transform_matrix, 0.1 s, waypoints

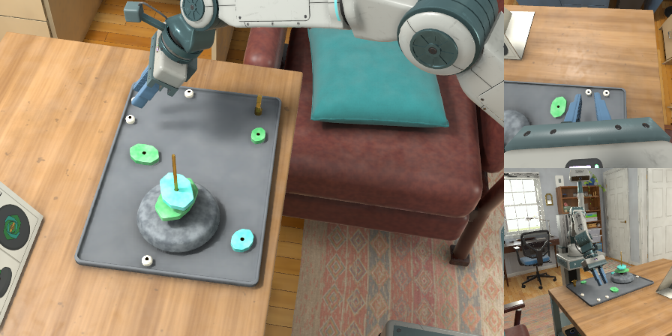R 809 -190 958, 52 10 -85, 20 -98 1, 23. Camera 526 542 1747, 7 -61 -79, -98 -17 4
matrix: 0.829 0.195 0.524 0.809 0.169 -0.981 0.098 -0.190 0.533 0.008 -0.846 0.958; gripper: 0.023

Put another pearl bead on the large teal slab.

matrix: 0.817 0.090 0.570 0.842 0.079 -0.996 0.044 -0.227 0.572 0.009 -0.820 0.944
